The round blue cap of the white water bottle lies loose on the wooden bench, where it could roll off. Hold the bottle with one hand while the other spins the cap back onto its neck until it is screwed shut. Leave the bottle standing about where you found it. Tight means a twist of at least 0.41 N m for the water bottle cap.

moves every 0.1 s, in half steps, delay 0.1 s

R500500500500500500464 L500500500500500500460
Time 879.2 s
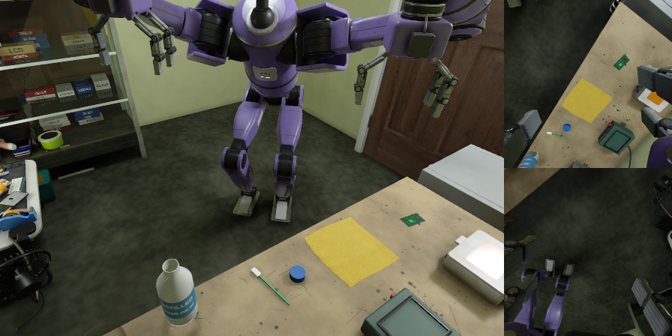C535 R438552414500600500402500520128e392519479 L574564395500600500598500480128e627532454

R504512487494498501500 L491510491500494500460
R512530466484494504500e497518490 L479526474500482500460
R519550445474488505500e494530487 L465544458500472500500e477506464
R524562431466486504500 L455554447500466500460
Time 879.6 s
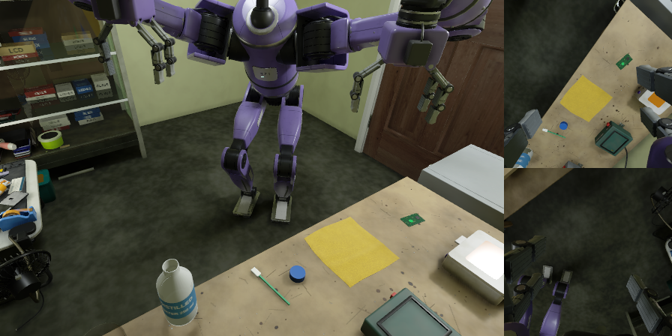C535 R440556409498600492402500517108e392521478 L570568392500600500599500489122e625532452

R527566424462486503500 L451558444500464500460
R529566424460484503500 L451558444498462500460
R529568422460484503500 L450560442498460500467
R529568422460484501500 L450560442498460500500
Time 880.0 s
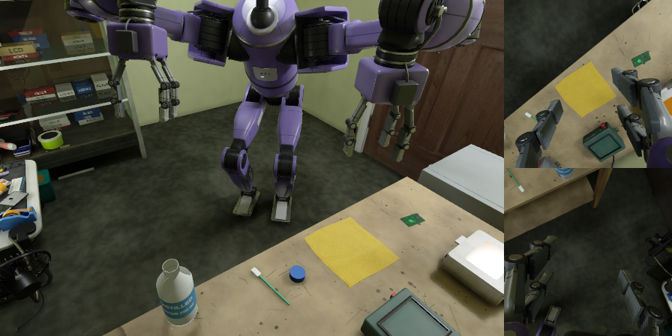C535 R446571393497594465400499506092e390527475 L560581379500600501599500517067e617533442

R529568424460484499500 L450560442498462500500
R529566424459484497500e493536491 L451560444498462500500e448510458
R529566424461484497500 L450558442498462500500e444512457
R529566424461482497500 L450558442498462500500e442516457
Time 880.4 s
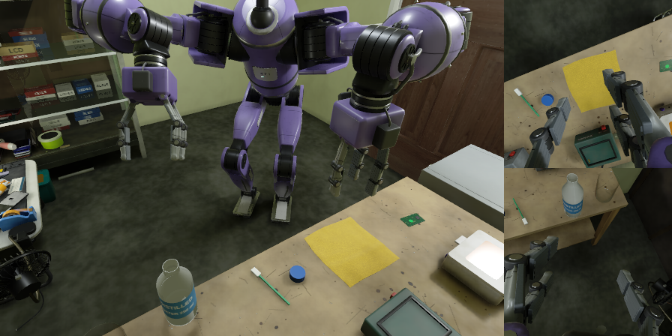C535 R452585376503580440400500495092e389535472 L549594367500600501589499545054e606536431

R529568424461482495500 L450560442498460500500
R529566424459484493500 L450558442496460500500
R529568424459484493500 L450558442496462500500
R529568426461484493500 L450560442498462500500
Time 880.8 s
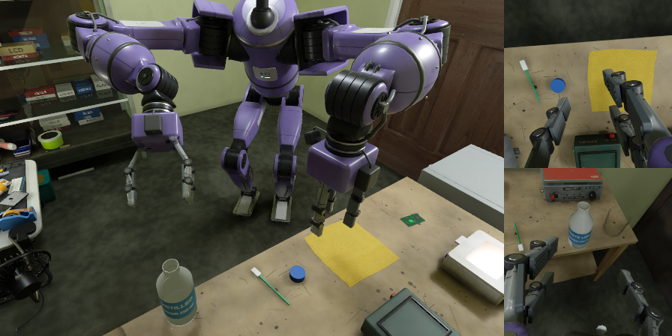C535 R458600359514560421401500483092e390547467 L538607354500600501572499569054e592541421

R526560434465486492500 L455552447498464500500
R522550447471488492500e513600488 L462542456498472500500
R512530466481492494500e510578497 L476524473498482500500
R502514488 L491510489
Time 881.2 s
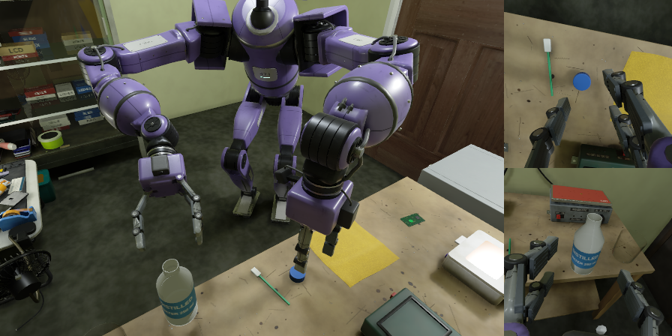C535 R464612346525540412404500473092e393567462 L529618344500600501554499584054e576549415

hold
R500500502498500500500 L502498500498500500500
R500502498
hold
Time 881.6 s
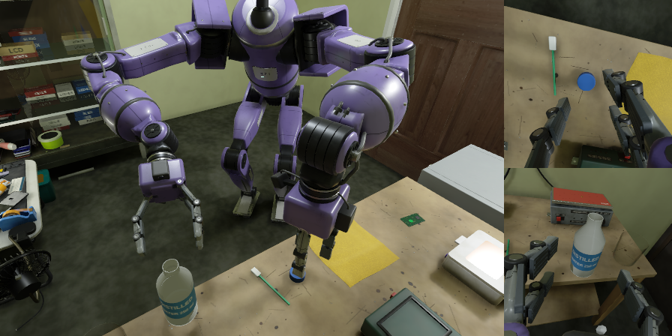C535 R464613345525538411404500473092e394572462 L529618343500600500552500585054e574550414

R506504483e511514491 L502512500
R515512458e529534476 L502534500
R520526437e546546464 L502550498
R521532425e557540457 L502552498
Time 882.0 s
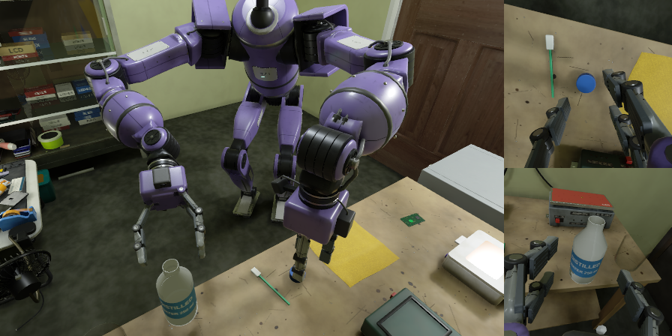C535 R466615339526538411404500472092e397575460 L529623343500600500553500585054e574551414

R520528431 L500540500
R517522443 L500528500
R510514465 L500516500
hold
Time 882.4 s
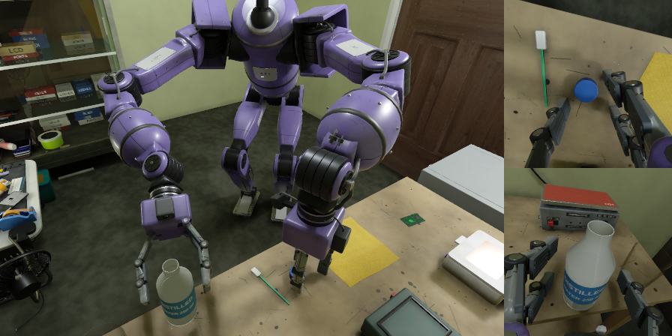C535 R470621325526538411404500472092e409581451 L529631343500600500553500585054e573555414

R500500498
R500500500500500500460 L498498500500500500460
R500500500500500500460 L500500500500500500460
R500500500500500500460 L500500500500500500460
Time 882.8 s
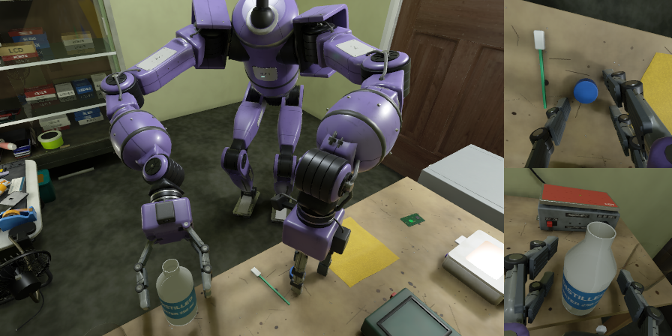C535 R470621324526538411404500473092e410582450 L529631343500600500553500585054e573556414

hold
L500500500500500500460
R500500500500500500460 L500500500500500500490
R500500500500500500460 L500500500500500500490
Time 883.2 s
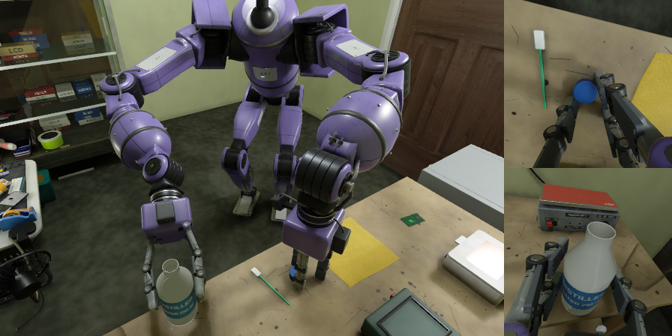C535 R470621324526537411404500473058e410582450 L529631343500600500552500585030e574556414

R500500500500500500490 L500500500500500500490
R500500500500500500490
R500494500500500500490 L500490500
R500482500 L500474500e500480500
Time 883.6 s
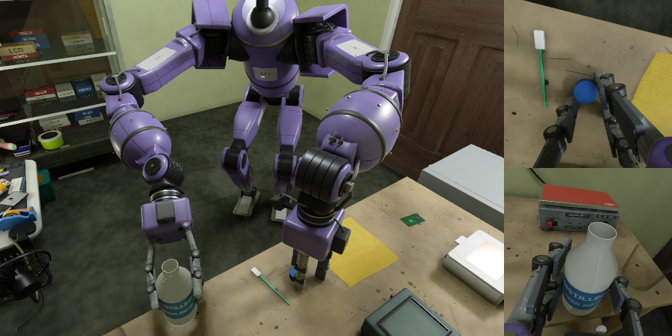C535 R470621324526537411404500473057e410582450 L529631343500600500552500585030e574556414

R500468500 L500456500
R500460500 L500444500
R500460500 L500446500
R500468500 L500454500
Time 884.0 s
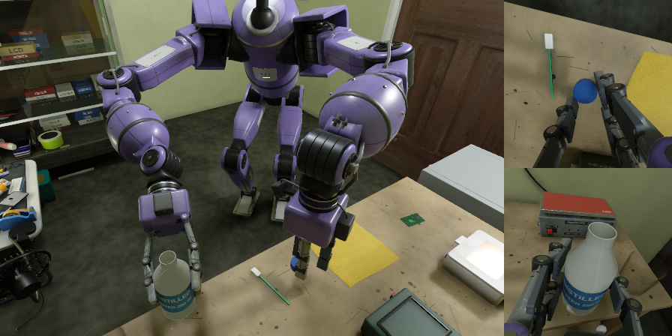C535 R470614324525537411404500473057e409578449 L529621343500600500553500585030e574551414

R498480500 L500472500
L500488500
hold
hold
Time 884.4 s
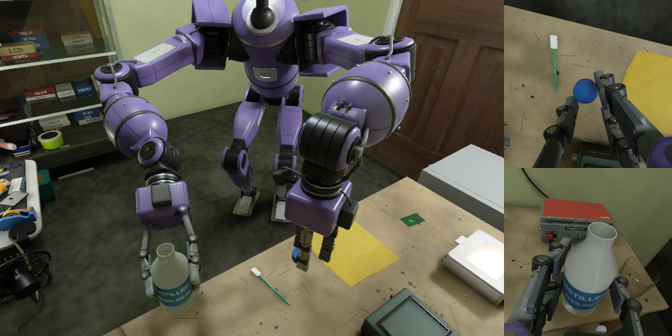C535 R470611324526538411404500473057e408575449 L529616343500600500552500585030e574548414

R504498503 L500496500
R526498513500498500500 L500474502500494500500
R547498522500494500500 L500448504500488500500
R569498534500492500500 L501424508500484500500e501460506
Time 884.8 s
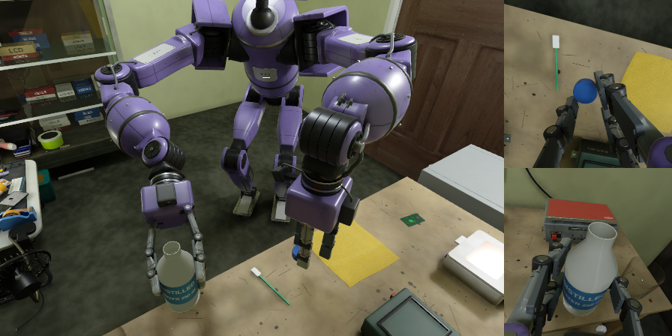C535 R474611326527538411404500471057e408575449 L529613343500600500550500587030e574548414

R580498541500490500500 L499410508500480500500e497450508
R586498542498488500500 L499406508500478500500
R586500542500488500500 L501410510500476500500
R586500542500490500500 L501422512500464500500
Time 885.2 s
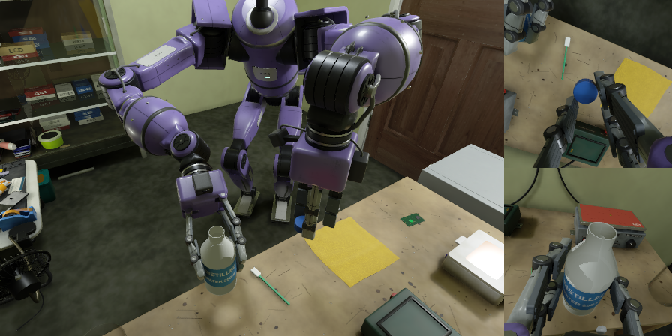C535 R491611335533537413407500464057e411578448 L529593345500600500536500593030e574538416

R588498542500490500500 L502438518502450500500
R586498542500488500500 L501466524502438500500
R584498540500488500500e526504485 L501490524500432500500e521484509
R571498536500490500500e527504487 L501500522500438500500e519486510
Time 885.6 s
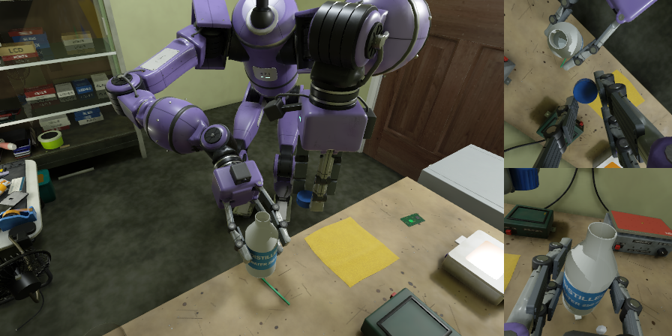C535 R509611344540538416410500457057e416581445 L529583349500600500496500600030e576532418

R554500528500494500500e521504489 L500498518500452500500
R528500515500496498500 L499498510502472500500
R509500505
L500500500
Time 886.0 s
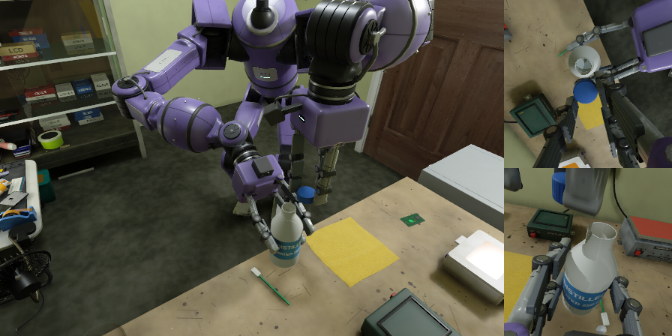C535 R519611349544537418412500453057e421582443 L530582352500600500467500594030e579530420

hold
L498500500
L483504496
R500500500 L471510494
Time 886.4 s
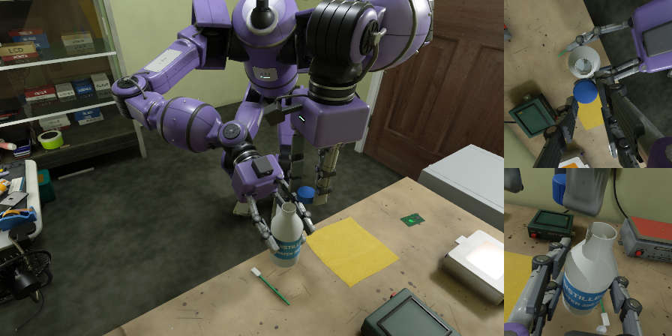C535 R519611349544537418412500453057e420582443 L529582352500600501467499594030e579530420

L467516494
L471520494498500500500
L483520496
L496518499
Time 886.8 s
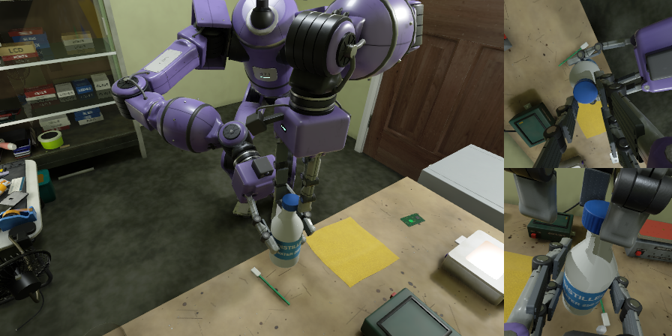C535 R519611349544537418412500453057e420582443 L523586351500600500467500594030e574532418

L502514500
L500512502
hold
hold
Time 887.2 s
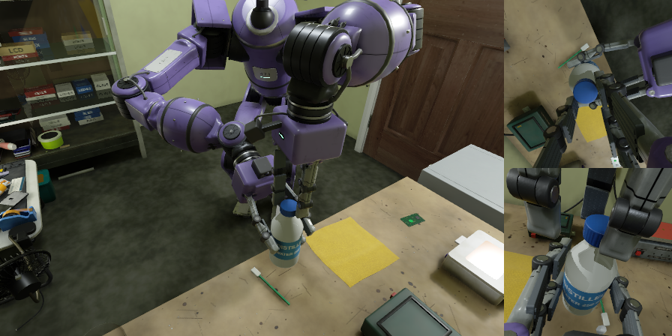C535 R519611349544537418412500453057e420582443 L522589351500600500467500594030e574534417

hold
L502502498500526500500
L503502494500554500500e496502497
L501504492500576498500
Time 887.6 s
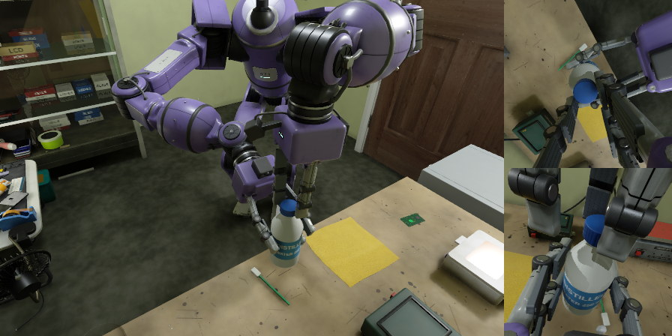C535 R519611349544537418412500453057e420582443 L523589350499600500480500598030e574534417

L499502490500592498500
L497504490500600500500e485508492
L497504488500602500500e483504494
L493502491500602498500e483508496
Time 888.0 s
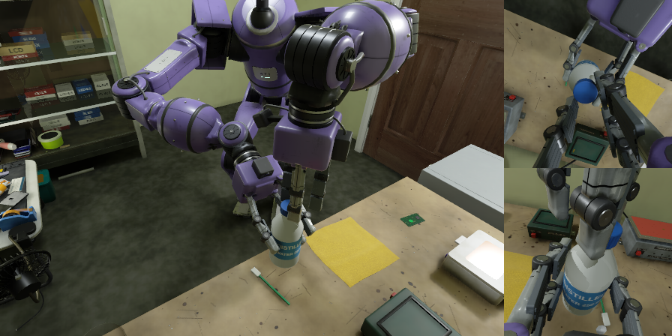C535 R519611349544537418412500453057e421582443 L522589348499600500546500589030e572535416

R498496500500500500500 L491502493500602498500e486508498
L489504495500602500500e485510494
R500498498 L489504495500600500500e485504496
L490504497500600500500
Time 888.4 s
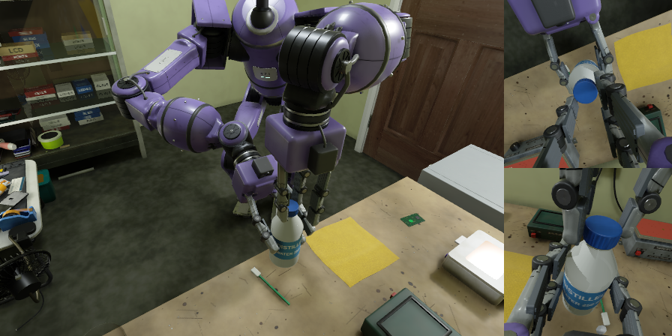C535 R519611349544537418412500453057e420582443 L520589346499600500595500532030e568537415

L488502499500602498500
L488502503500602498500
L489504505500602500500e498506498
L491504507500602500500
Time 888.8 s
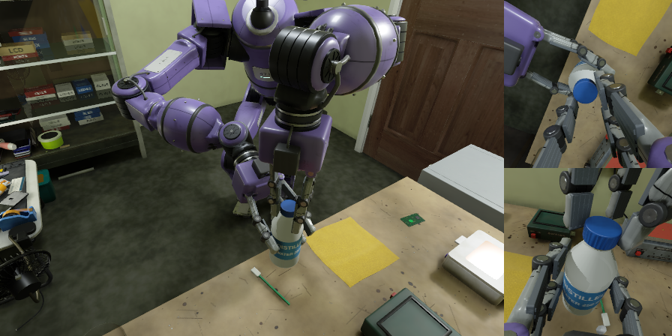C535 R519611349544537418412500453057e421582443 L518589346500600500591500459030e566538415

L493504509500602500500
L493504511500600500500e506498501
L496504513500600500500
L498502512500602498500
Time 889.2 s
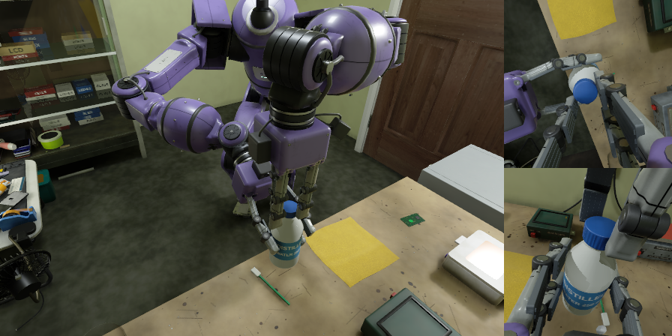C535 R519611349544537418412500453057e421582443 L516589348500600500538500407030e567539415

L500504514502602498500
L503504512502600500500e510500501
L506504513500600500500
L507502511500600500500
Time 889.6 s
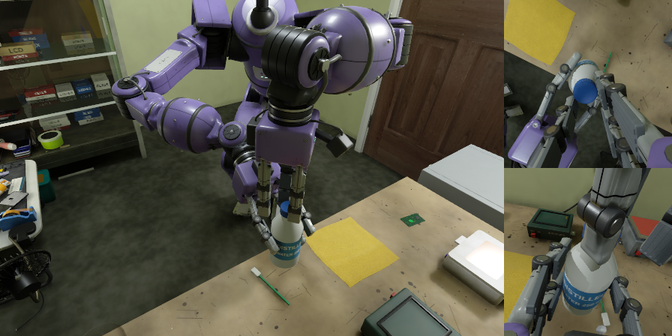C535 R519611349544537418412500453057e421582443 L516590350500600500463500407030e569539415

L507502511502598500500
L507504507502580498500
L507504505500562498500e506496501
L507502505500554500500
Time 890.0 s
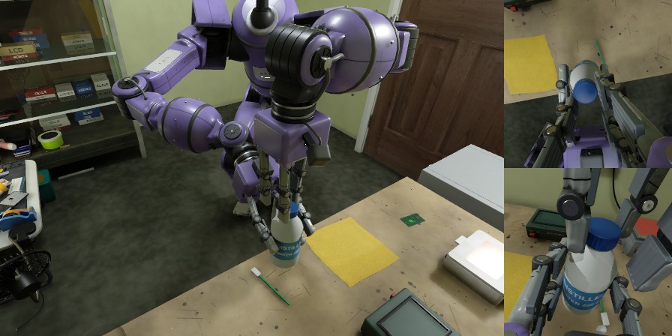C535 R519611349543537418411500454057e421582443 L517590352500600500415500447030e572540415

L508502503500550500500
L506502501500532498500
L502504500500514498500
hold
